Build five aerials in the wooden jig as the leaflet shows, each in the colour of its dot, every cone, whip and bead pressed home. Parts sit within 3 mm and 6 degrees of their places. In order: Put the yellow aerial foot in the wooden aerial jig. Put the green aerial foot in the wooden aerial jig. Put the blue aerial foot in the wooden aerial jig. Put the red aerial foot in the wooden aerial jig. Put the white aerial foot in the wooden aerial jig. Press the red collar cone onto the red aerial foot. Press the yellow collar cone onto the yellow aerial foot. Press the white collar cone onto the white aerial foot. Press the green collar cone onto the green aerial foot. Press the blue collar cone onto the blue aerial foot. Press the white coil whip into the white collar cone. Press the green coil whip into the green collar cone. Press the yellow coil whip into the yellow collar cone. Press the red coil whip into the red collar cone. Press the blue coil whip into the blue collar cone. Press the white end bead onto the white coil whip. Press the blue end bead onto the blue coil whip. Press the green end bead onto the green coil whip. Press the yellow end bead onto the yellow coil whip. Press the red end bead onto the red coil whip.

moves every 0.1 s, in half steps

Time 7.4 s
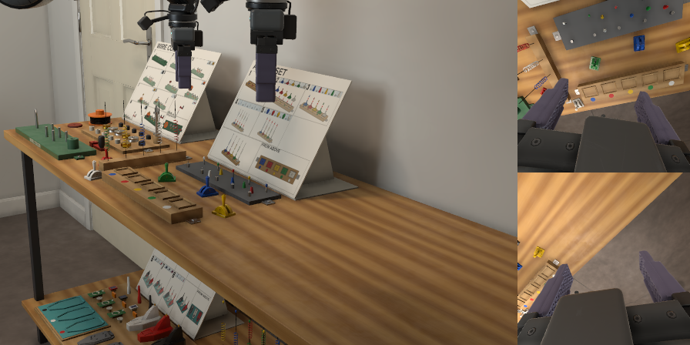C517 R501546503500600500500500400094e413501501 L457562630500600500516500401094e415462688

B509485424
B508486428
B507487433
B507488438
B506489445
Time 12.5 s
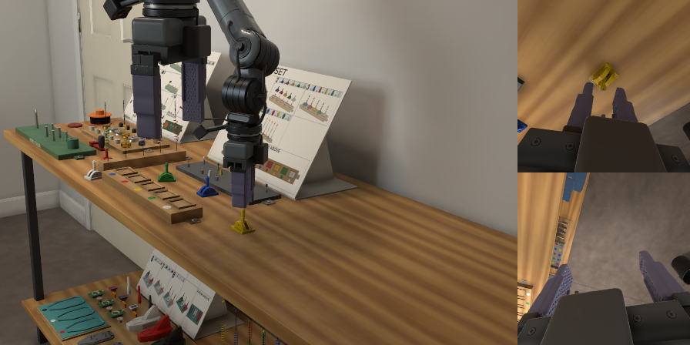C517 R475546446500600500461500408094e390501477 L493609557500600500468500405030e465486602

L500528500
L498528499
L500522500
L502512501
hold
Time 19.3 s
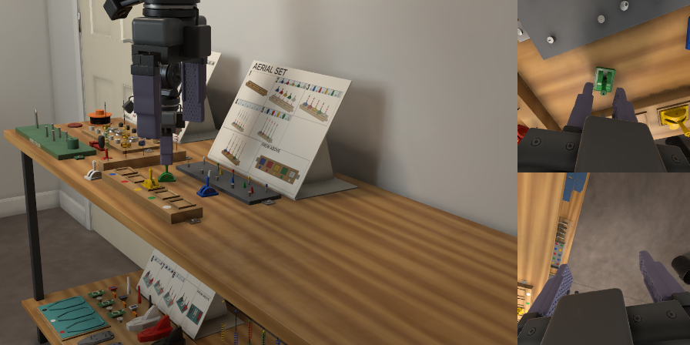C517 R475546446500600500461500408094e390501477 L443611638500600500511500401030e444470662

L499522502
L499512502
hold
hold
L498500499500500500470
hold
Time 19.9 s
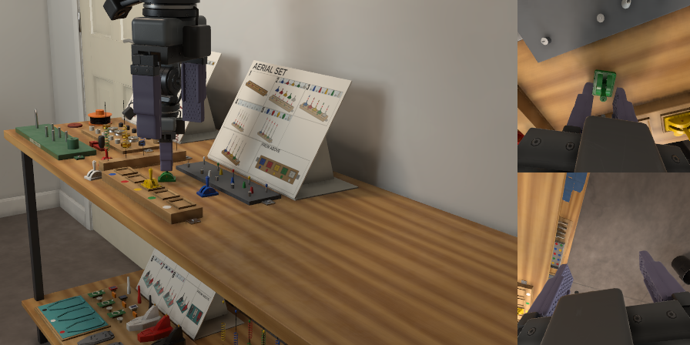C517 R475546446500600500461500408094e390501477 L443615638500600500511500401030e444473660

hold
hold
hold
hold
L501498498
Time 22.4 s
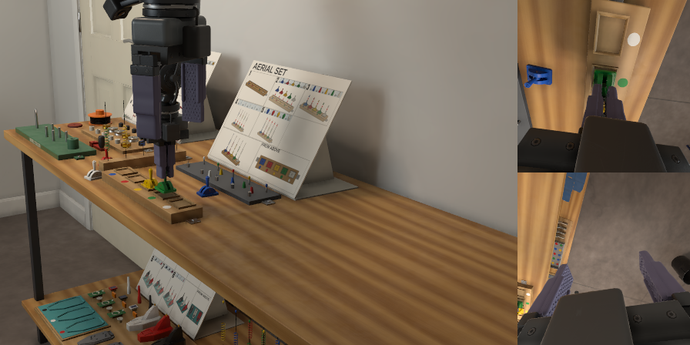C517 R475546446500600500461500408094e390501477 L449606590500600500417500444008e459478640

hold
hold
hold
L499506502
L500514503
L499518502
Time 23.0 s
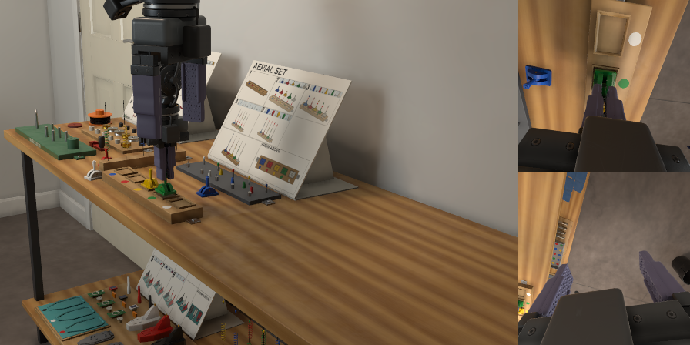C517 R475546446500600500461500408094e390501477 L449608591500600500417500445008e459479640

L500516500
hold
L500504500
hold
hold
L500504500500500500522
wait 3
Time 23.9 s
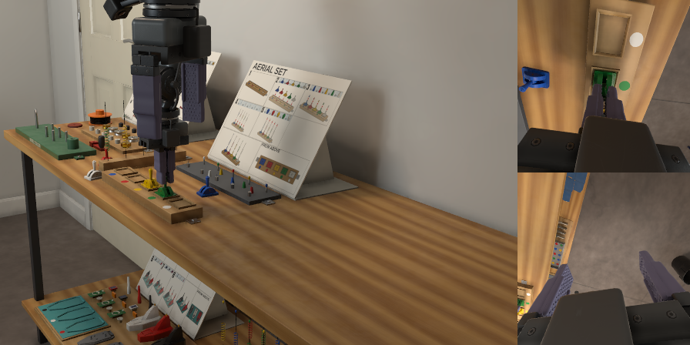C517 R475546446500600500461500408094e390501477 L449609591500600500417500445008e458480639

hold
hold
hold
hold
L502490501500496500500
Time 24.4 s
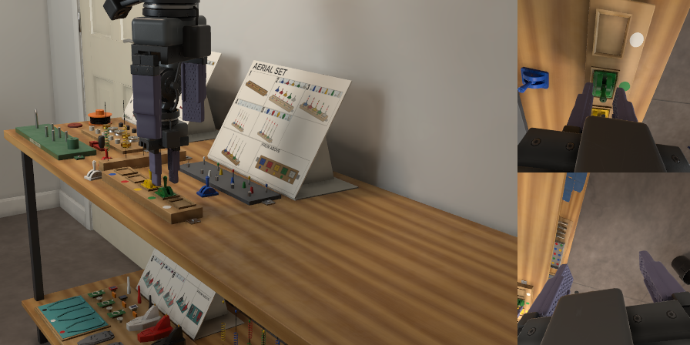C517 R475546446500600500461500408094e390501477 L449610591500600500417500445030e458480639

L502472501500490500500
L505462504500482500500
L507466508502474501500
L513474512502466501500
L519482519500464500500e500484520
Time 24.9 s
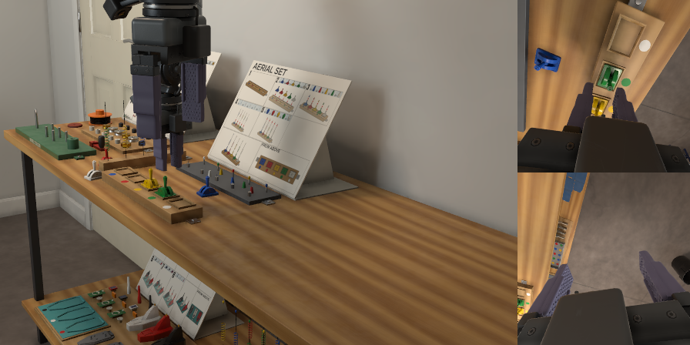C517 R475546446500600500461500408094e390501477 L451601593500600500432500426030e458475645

L522490524500464500500
L527498524500462500500
L526502526500462500500
L526504526500464500500
L526508526500464500500
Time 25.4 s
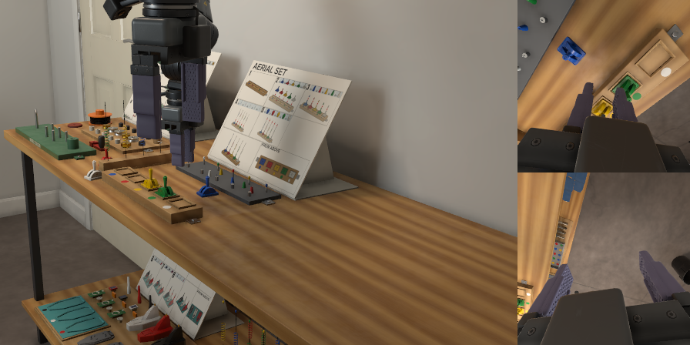C517 R475546446500600500461500408094e390501477 L458601600500600500462500407030e457473650

L524510525500462500500
L526510526500462500500
L524512525500464500500
L525514523500464500500e497502500
L524516522500462500500e498502499
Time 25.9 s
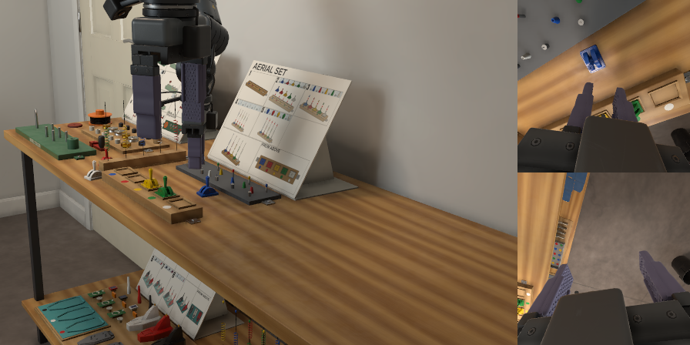C517 R475546446500600500461500408094e390501477 L465605607500600500497500400030e455473651

L524516522500462500500e496506499
L521518523500464500500e494508498
L517518520500468500500
L515514513498474499500
L508510506498484499500
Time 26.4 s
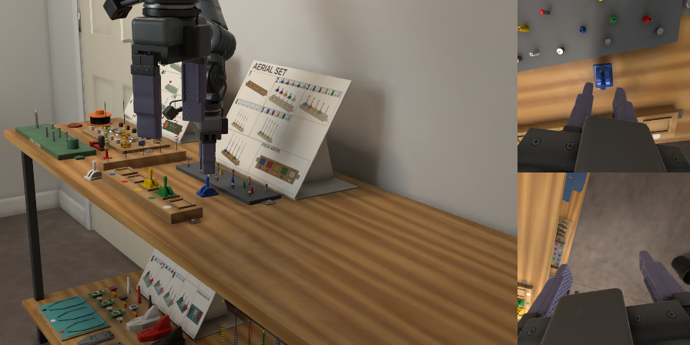C517 R475546446500600500461500408094e390501477 L470609612500600500527500404030e453475650

hold
hold
L500500500
hold
L500508500
L500520500
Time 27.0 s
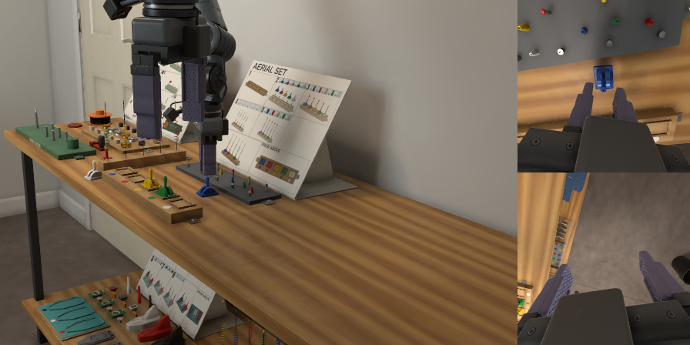C517 R475546446500600500461500408094e390501477 L470610612500600499528500404030e453476650

L498528499
L498526499
L500518500
hold
hold
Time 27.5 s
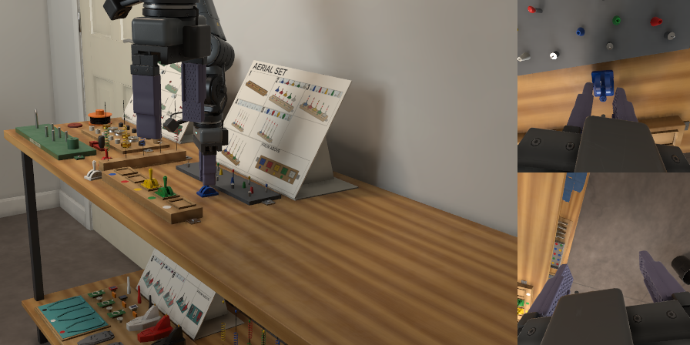C517 R475546446500600500461500408094e390501477 L470615612500600499528500404030e452480646

hold
L500500500500500500470
hold
hold
hold
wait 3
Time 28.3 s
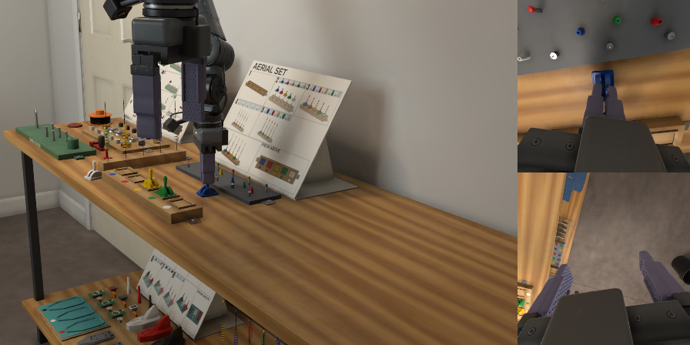C517 R475546446500600500461500408094e390501477 L470615612500600499528500404007e452480646

hold
L497492500500504500500
L495478504500508500500
L487472508500516500500
L472474512502526501500
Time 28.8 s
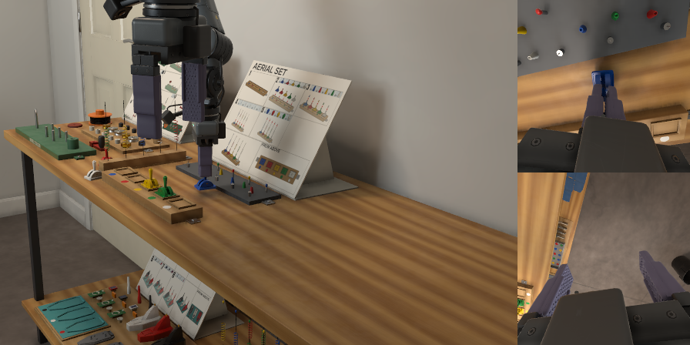C517 R475546446500600500461500408094e390501477 L468611613500600500519500402007e452477649

L461478513500534500500
L457482518500536500500
L456484520500536500500e499478522
L454486519500536500500e501478518
L454488519500534500500
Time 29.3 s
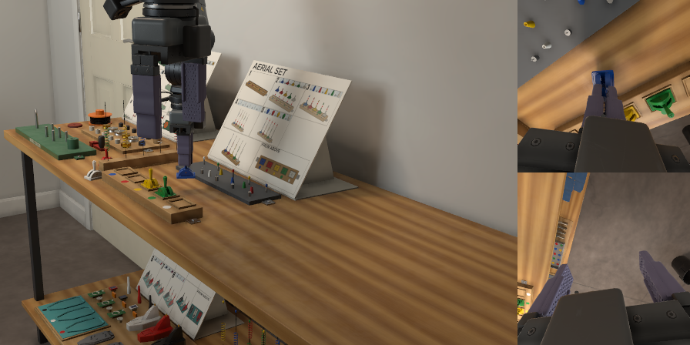C517 R475546446500600500461500408094e390501477 L456606618500600500485500401007e452471656

L454490519500534500500
L453490517500536500500
L454492519500536500500
L454492519500536500500
L453494520500536500500
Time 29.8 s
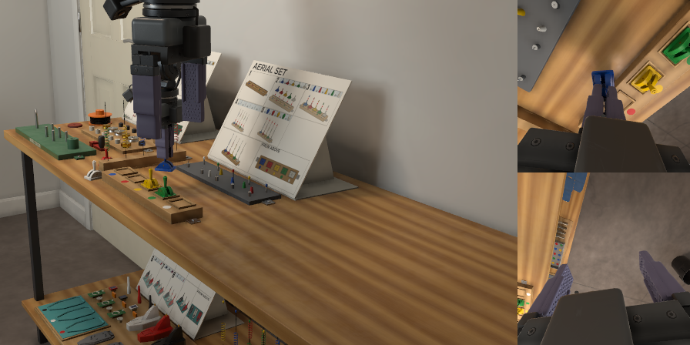C517 R475546446500600500461500408094e390501477 L443603623500600500452500412007e450467660

L454494519500534500500
L453494517500534500500
L453496517500536500500
L453498520500536500500
L454498519500536500500e498498503
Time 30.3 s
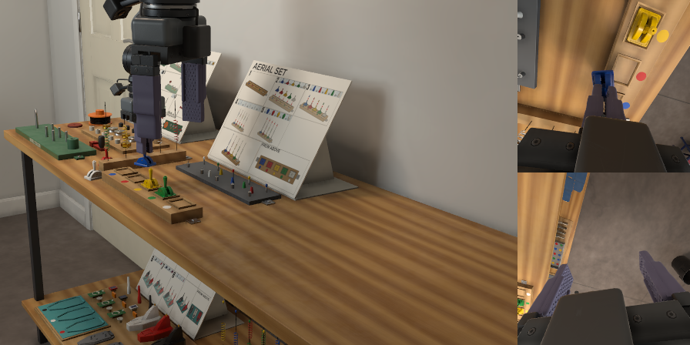C517 R475546446500600500461500408094e390501477 L431602628500600500428500431007e447466663

L454500519500536500500e497502500
L455504517500534500500e494506498
L454508519500534500500
L464512516500530500500
L477518508500522500500
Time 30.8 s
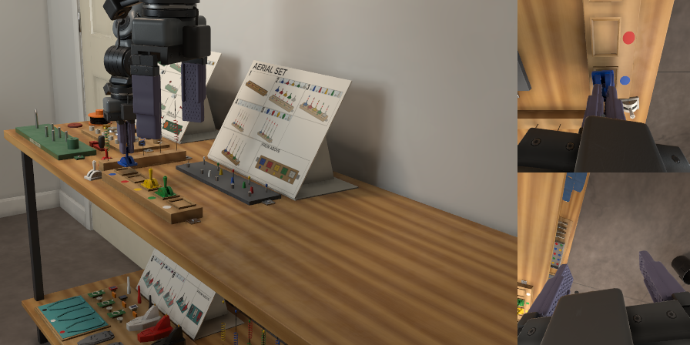C517 R475546446500600500461500408094e390501477 L419605633500600500409500459007e446468662

L488516503500512500500
hold
hold
L502500501500500500500
hold
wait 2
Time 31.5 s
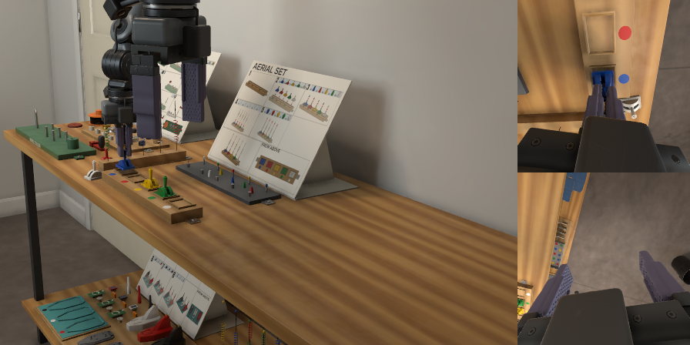C517 R475546446500600500461500408094e390501477 L418606633500600500407500463007e445470661

L500508500
L500514500
L498516499
L500516500
L500510500
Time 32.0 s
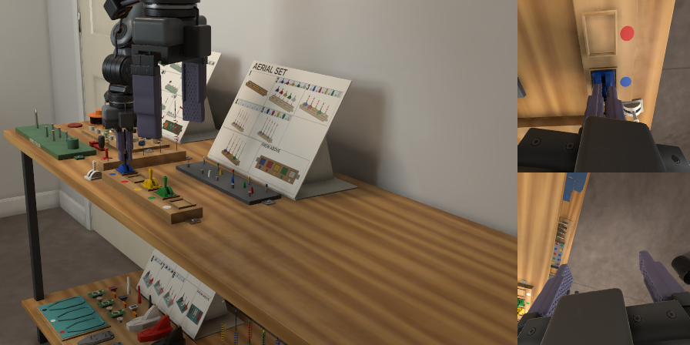C517 R475546446500600500461500408094e390501477 L418609633500600500407500463007e445472660

hold
hold
L500504500500500500523
hold
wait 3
L498500499
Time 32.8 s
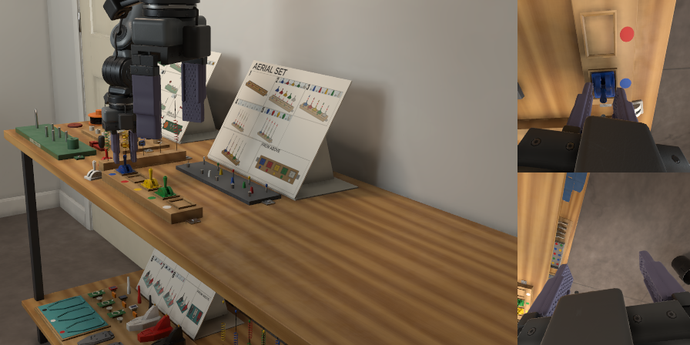C517 R475546446500600500461500408094e390501477 L418610633500600500407500463030e444472659

L498496499
L491476499
L482454501500498500500
L452442507500494500500
L427440511500492500500e487474528
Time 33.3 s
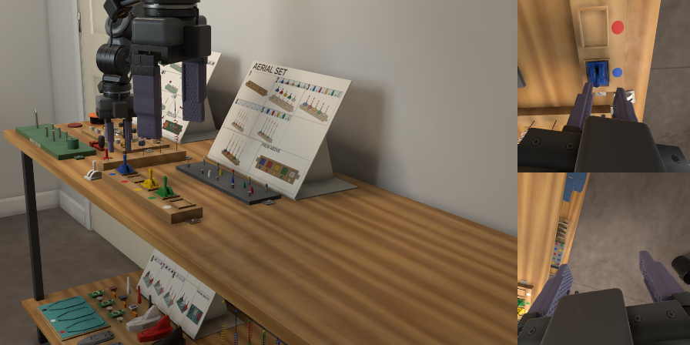C517 R475546446500600500461500408094e390501477 L413601633500600500408500461030e444467664

L416440520500490500500e481476526
L419442533498490499500e476476527
L428446554498490499500e477472528
L442456569500490500500
L468474588500490500500
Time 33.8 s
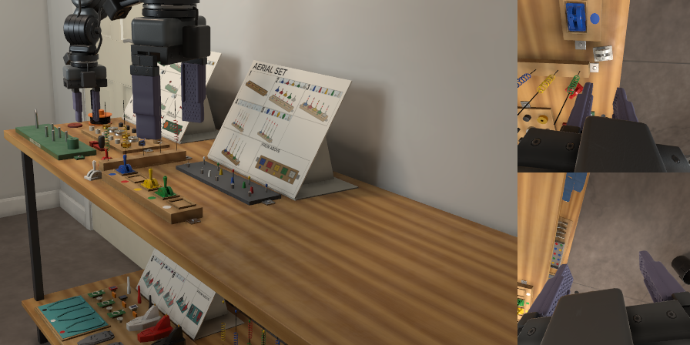C517 R475546446500600500461500408094e390501477 L392586645500600500412500452030e438460671

L494500597500490500500
L516530593500490500500
L527556579500490500500
L526578556500490500500
L521588540500492500500e486564468
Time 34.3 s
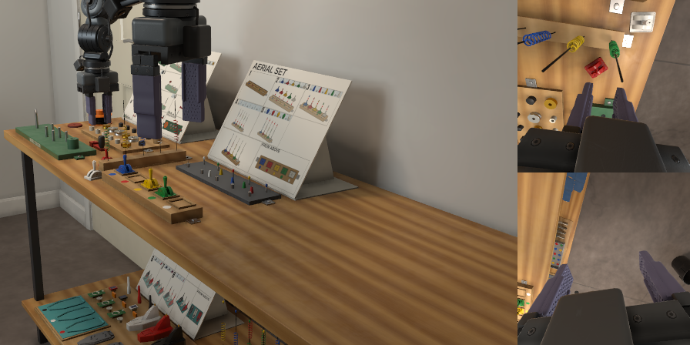C517 R475546446500600500461500408094e390501477 L396597668500600500417500444030e435462671

L513576519500494500500
L508556506500494500500
L503528502
L499508502
hold
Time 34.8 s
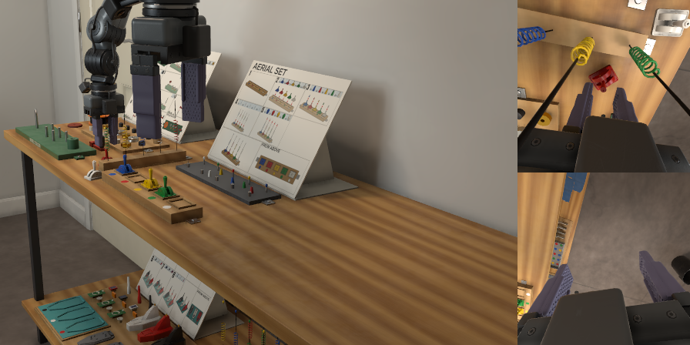C517 R475546446500600500461500408094e390501477 L398609671500600499419500441030e432472666

hold
L500514500
L500526500
L498528496
L498522499
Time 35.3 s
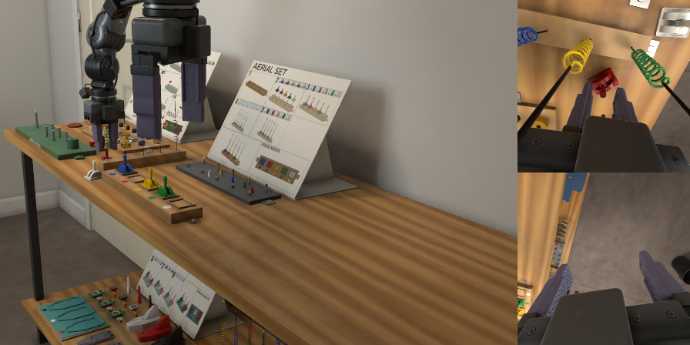C517 R475546446500600500461500408094e390501477 L398614670500600499419500441030e430476664

L499512502
hold
hold
hold
L500502500500500500470
hold
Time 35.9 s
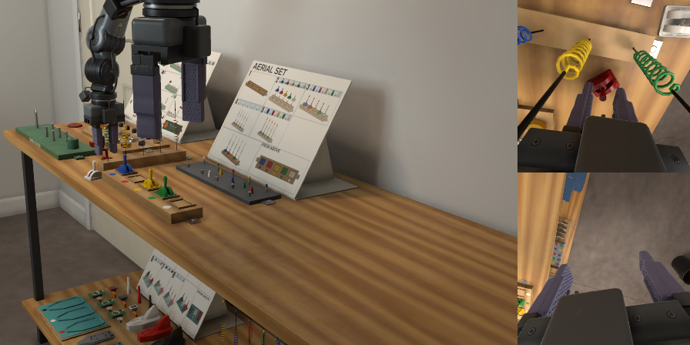C517 R475546446500600500461500408094e390501477 L397615671500600500419500441030e429477663

hold
hold
hold
hold
L500484497500498500500
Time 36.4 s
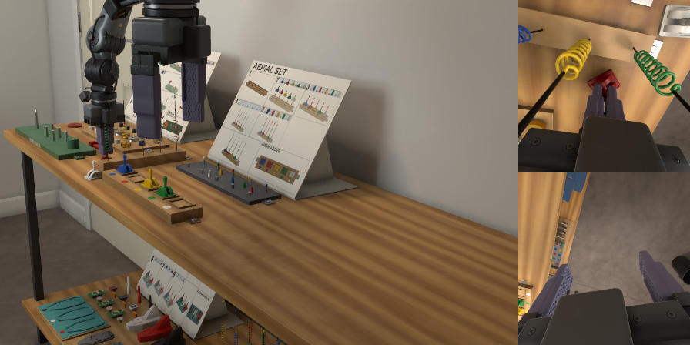C517 R475546446500600500461500408094e390501477 L397615671500600500419500441007e428477663

L496460495500492500500
L487438488500486500500
L470426470500480500500e519450529
L458426452500476500500
L453432439500474500500
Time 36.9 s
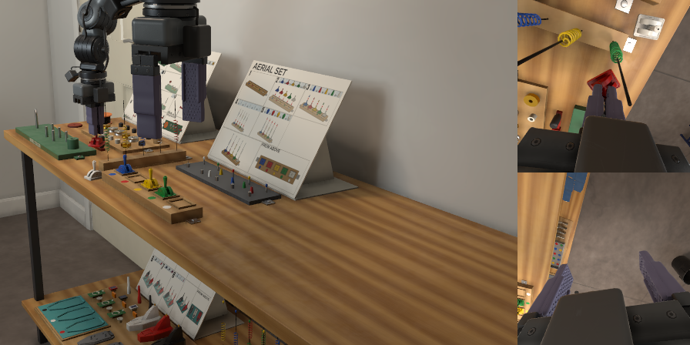C517 R475546446500600500461500408094e390501477 L391599664500600500429500430007e433466670

L459440431500474500500
L473446421500476500500
L503456418498476499500
L538470421498474499500
L565488434500474500500
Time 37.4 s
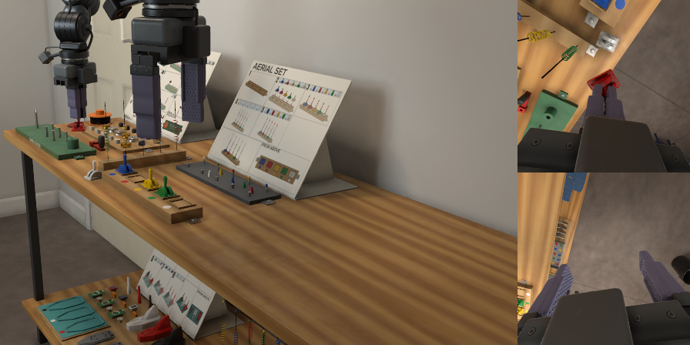C517 R475546446500600500461500408094e390501477 L389585643500600500448500414007e434460673

L584502445500476500500e535484496
L590512454499476502500
L591520460499474502500
L588528460500474500500
L583538457500476500500
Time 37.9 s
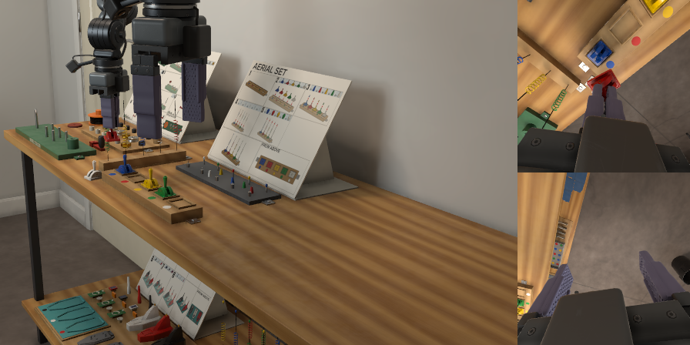C517 R475546446500600500461500408094e390501477 L411588632500600500468500405007e442458671

L576548454500476500500
L563558452500476500500
L543558457500478500500e513552458
L523552472500484500500
L510534490500492500500
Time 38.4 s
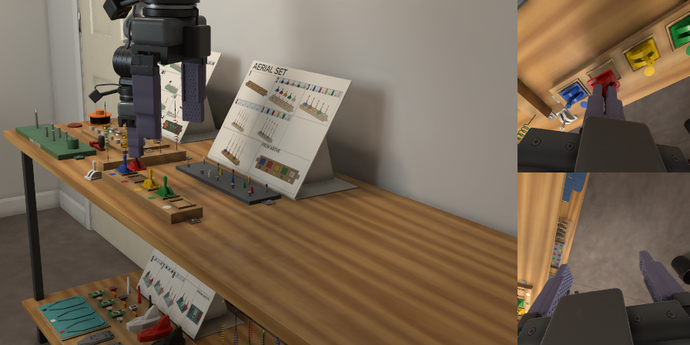C517 R475546446500600500461500408094e390501477 L428604619500600500490500400007e445470661

L501514498
hold
hold
hold
hold
L499508502500498500500
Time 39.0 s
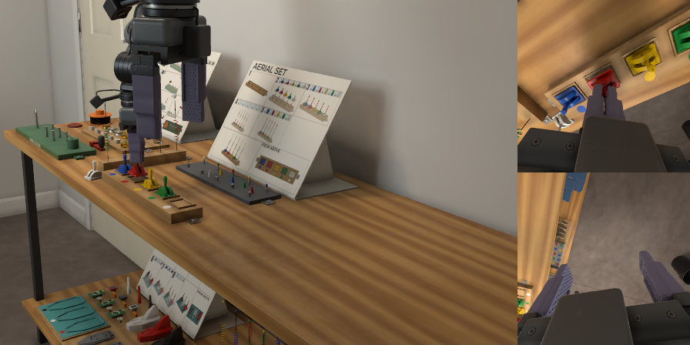C517 R475546446500600500461500408094e390501477 L428606619500600500492500400007e445472660

L499514502
L498518499
L501516498
L501510498
hold
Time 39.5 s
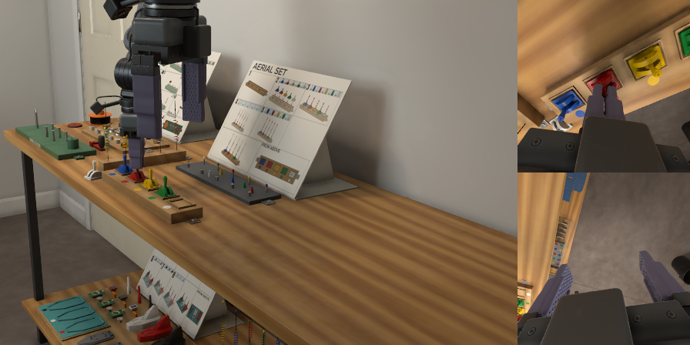C517 R475546446500600500461500408094e390501477 L428609619500600500492500400007e444474658

L500502500
hold
L500502500500500500523
hold
hold
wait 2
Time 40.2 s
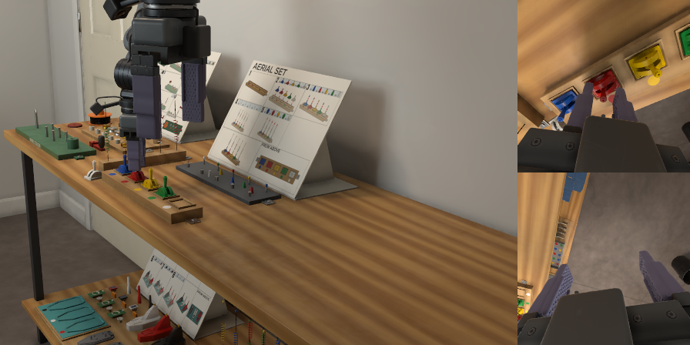C517 R475546446500600500461500408094e390501477 L428610619500600500492500400030e444475658

hold
L500496500
L496478502500502500500
L487460511500506500500
L462464529500514500500
L433478545500520500500
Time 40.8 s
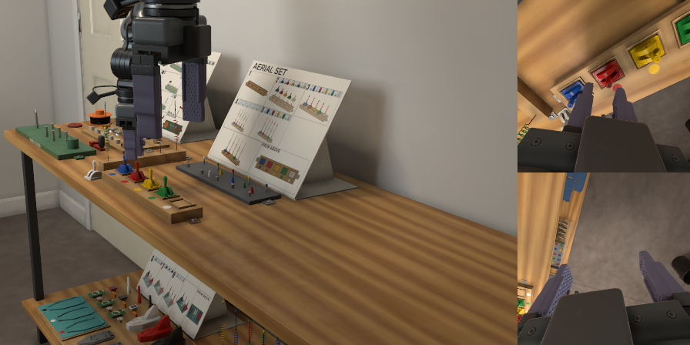C517 R475546446500600500461500408094e390501477 L424603622500600500487500401030e443470663

L417492553500522500500
L416504555500524500500e478504506
L418516554500524500500e477516498
L423522548500524500500e473526493
L443528538500518500500
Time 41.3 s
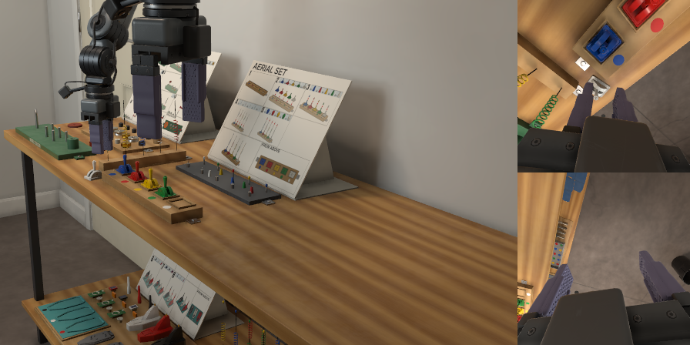C517 R475546446500600500461500408094e390501477 L402605636500600500465500406030e437472664

L466530522500512500500
L486518509500506500500
hold
hold
hold
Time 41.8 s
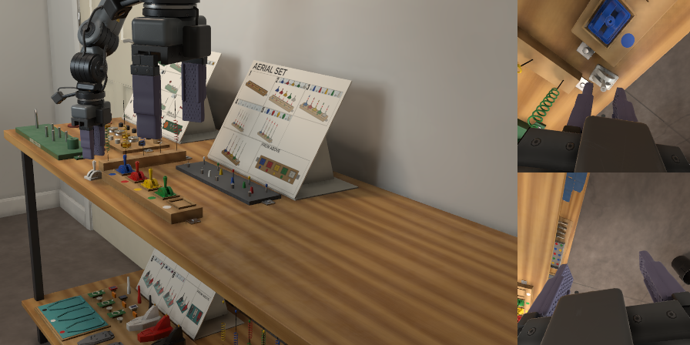C517 R475546446500600500461500408094e390501477 L397609639500600500460500408030e434475663

L500516500
L500528500
L498528499
L499522502
L500512500
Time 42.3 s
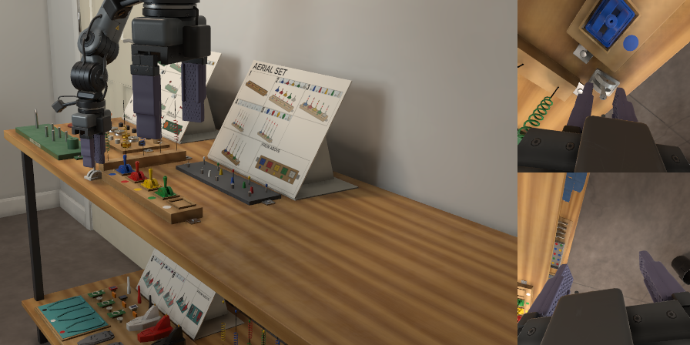C517 R475546446500600500461500408094e390501477 L397615640500600500460500408030e432479660

hold
hold
hold
L500500500500502500470
hold
